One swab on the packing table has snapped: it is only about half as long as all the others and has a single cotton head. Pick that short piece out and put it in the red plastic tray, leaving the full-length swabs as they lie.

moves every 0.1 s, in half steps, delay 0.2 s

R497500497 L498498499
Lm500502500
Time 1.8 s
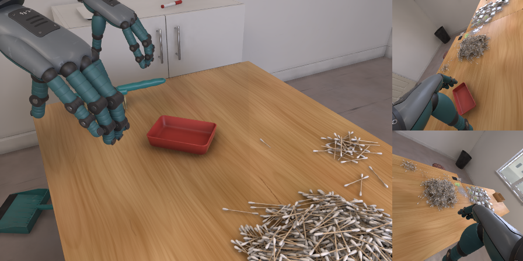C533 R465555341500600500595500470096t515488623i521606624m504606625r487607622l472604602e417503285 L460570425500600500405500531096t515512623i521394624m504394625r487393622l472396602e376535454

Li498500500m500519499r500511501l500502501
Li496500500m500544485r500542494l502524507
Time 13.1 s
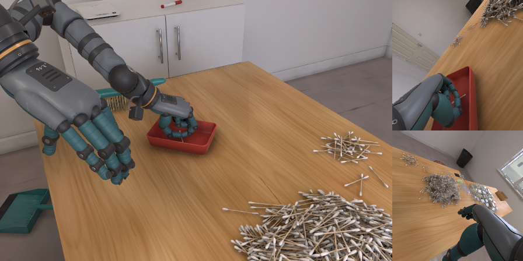C533 R465570341500600500595500470096t515488623i521606624m504606625r487607622l472604602e417518285 L491629435510598514402512484000t518460606i519448608m506455562r490458556l478458551e412550456

Lt500495498r500499500
hold
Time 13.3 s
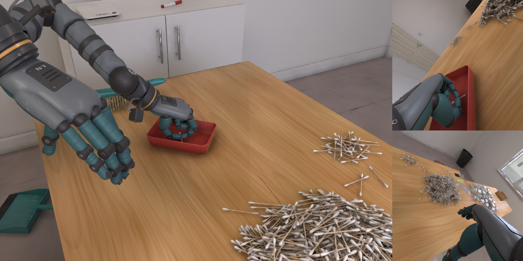C533 R465570341500600500595500470096t515488623i521606624m504606625r487607622l472604602e417518285 L491629435510598514402512484000t518460606i519448608m506455562r490458556l478458551e413551457

hold
hold
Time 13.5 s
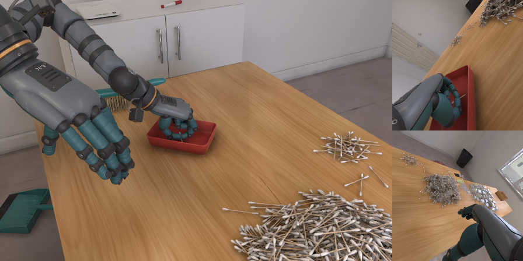C533 R465570341500600500595500470096t515488623i521606624m504606625r487607622l472604602e417518285 L491629435510598514402512484000t518460606i519448608m506455562r490457556l478458551e413551457

L500498500
hold
hold
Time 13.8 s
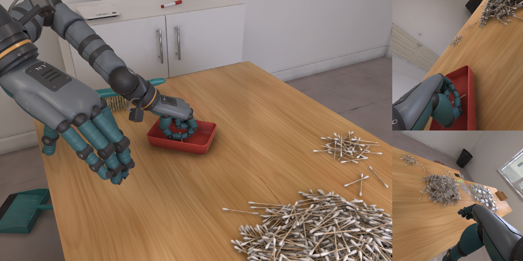C533 R465570341500600500595500470096t515488623i521606624m504606625r487607622l472604602e417518285 L491629435510598514402512484000t517460606i519448608m506455562r490457556l478458551e413551457

Lt500496498
Lt500498499i500503498
Lt500501500i500499500
hold
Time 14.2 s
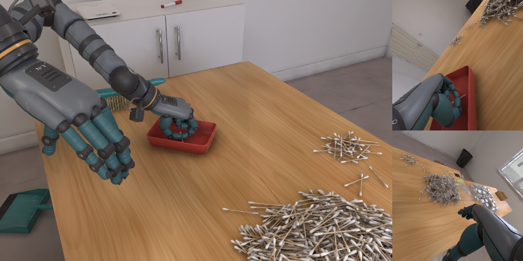C533 R465570341500600500595500470096t515488623i521606624m504606625r487607622l472604602e417518285 L491629435510598514402512484000t517460606i519448608m506455562r490457556l478458551e413551457

Lt500502500i500498500
Lt500504500i499496500m500500501r500500501l500500501
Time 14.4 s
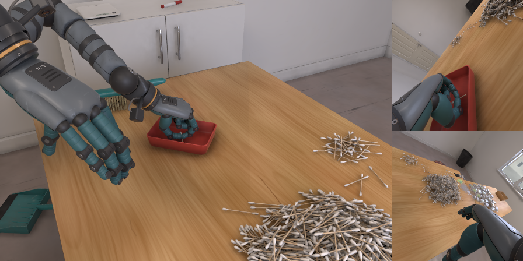C533 R465570341500600500595500470096t515488623i521606624m504606625r487607622l472604602e417518285 L491629435510598514402512484000t517460606i519448608m506455562r490457556l478458551e413551457

Lt500509502i499490500m500501505r500503503l500501504
Lt500507501m500502507r500502506l500501503
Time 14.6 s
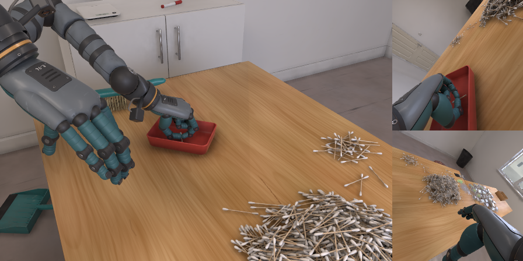C533 R465570341500600500595500470096t515488623i521606624m504606625r487607622l472604602e417518285 L491629435510598514402512484000t517461606i519447608m506455562r490457556l478458551e413551457

Lt500504500m500501504r500500504l501502505
Lm500500506r500500503l500500503
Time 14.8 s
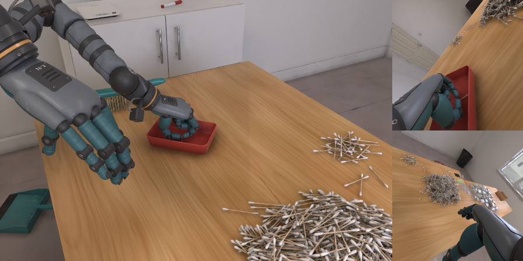C533 R465570341500600500595500470096t515488623i521606624m504606625r487607622l472604602e417518285 L491629435510598514402512484001t517465607i518443608m506455564r490458557l478459552e413551457

Lm500500505r500500502l500500503
L497490500r500500502l500500502
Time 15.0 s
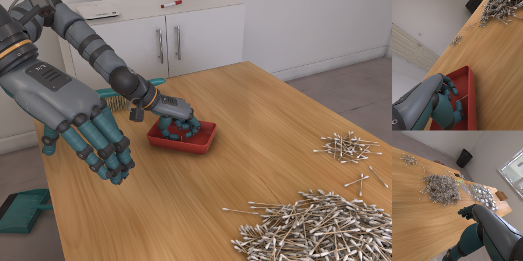C533 R465570341500600500595500470096t515488623i521606624m504606625r487607622l472604602e417518285 L491629435510598514402512484006t517469607i518438608m506456569r490459561l478460555e413551457

L497478500m500500502r500500502
L497460497r500500502
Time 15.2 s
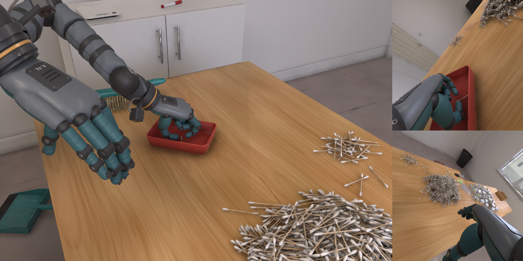C533 R465570341500600500595500470096t515488623i521606624m504606625r487607622l472604602e417518285 L491629435510598514402512484006t517469607i518437608m506456572r490459562l478460557e413551457

L497442497t500501500i499499500l501500501
L494424498t500507500i499494500r500500501
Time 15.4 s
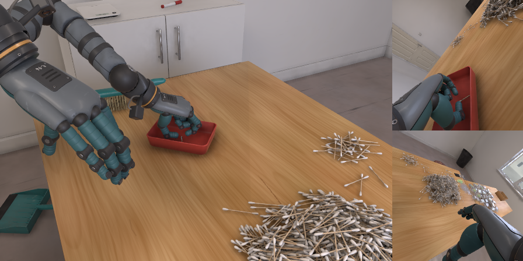C533 R465570341500600500595500470096t515488623i521606624m504606625r487607622l472604602e417518285 L491628435510598514402512485006t517469607i518437608m506456573r490459563l478460558e412550456

L489410494t499508500r500501501l501501501
L478404489t500505501
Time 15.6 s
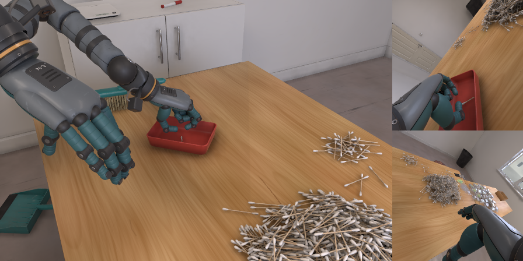C533 R465570341500600500595500470096t515488623i521606624m504606625r487607622l472604602e417518285 L491621435510598514402512484007t517469606i518437608m506456574r490459565l478460559e410547456

L467406483t499507501i499493500
L460424480t498510502i498488502
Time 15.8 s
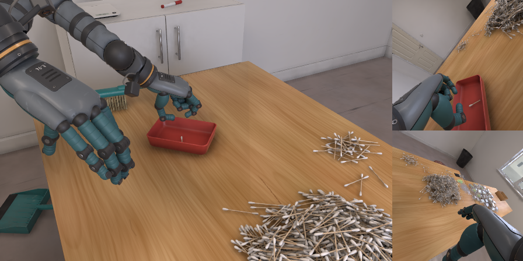C533 R465570341500600500595500470096t515488623i521606624m504606625r487607622l472604602e417518285 L490611435510598514402512484015t517474606i517433608m506456574r490459565l479460559e406542456

L457442480t497512505i498487506
L469466487t499508506
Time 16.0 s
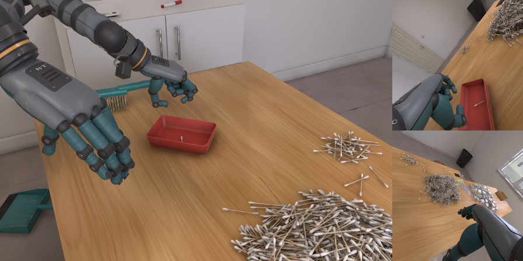C533 R465570341500600500595500470096t515488623i521606624m504606625r487607622l472604602e417518285 L487601433510598515402513484019t517477607i517430608m506456574r490460566l479461560e401537454

L487488494
Lt499501502
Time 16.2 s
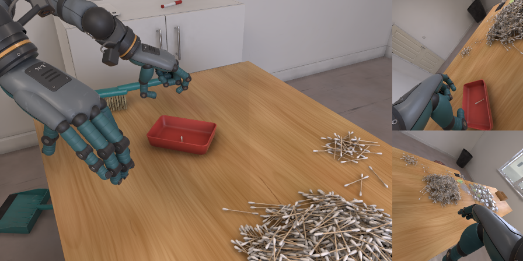C533 R465570341500600500595500470096t515488623i521606624m504606625r487607622l472604602e417518285 L482594431510598515402513484031t515485609i515420611m506456574r490460566l479461560e396534452

Lt500501500
hold
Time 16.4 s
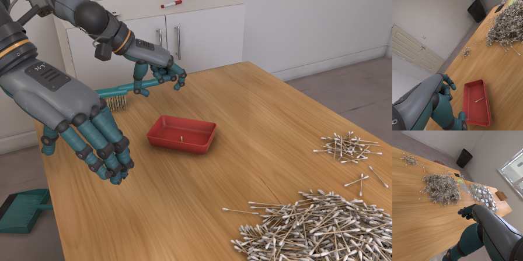C533 R465570341500600500595500470096t515488623i521606624m504606625r487607622l472604602e417518285 L481593430510598515402513484037t515489613i515417614m506456574r490460566l479461560e394533452

hold
hold
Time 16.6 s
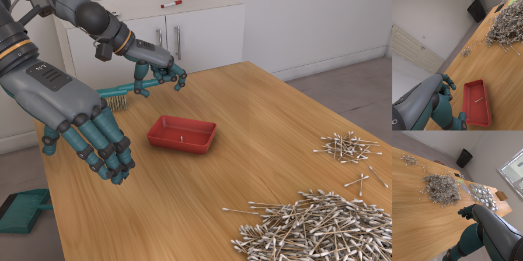C533 R465570341500600500595500470096t515488623i521606624m504606625r487607622l472604602e417518285 L481593430510598514402512484037t514489614i515417614m506456574r490460566l479461560e394533452

Lt500499500
hold
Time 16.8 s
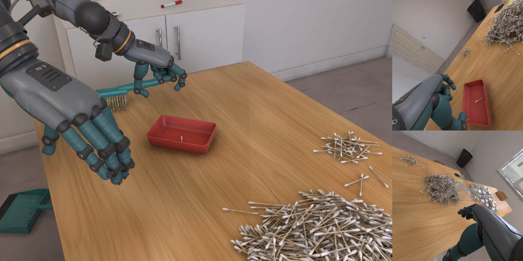C533 R465570341500600500595500470096t515488623i521606624m504606625r487607622l472604602e417518285 L481593430510598514402512484038t515490613i515417614m506456574r490460566l479461560e394533452

hold
hold
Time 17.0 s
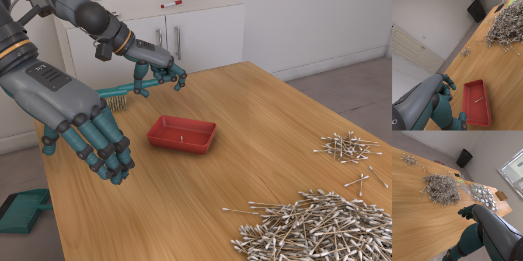C533 R465570341500600500595500470096t515488623i521606624m504606625r487607622l472604602e417518285 L481593430510598514402512484038t515490613i515417614m506456574r490460566l479461560e394533452

hold
hold
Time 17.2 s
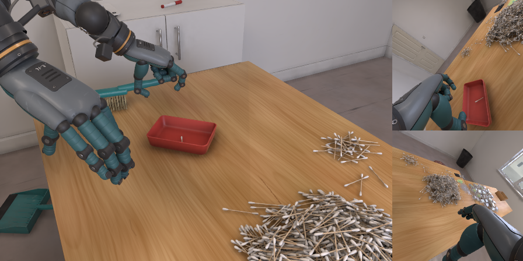C533 R465570341500600500595500470096t515488623i521606624m504606625r487607622l472604602e417518285 L481593430510598514402512484037t515489613i515417614m506456574r490460566l479461560e394533452

done
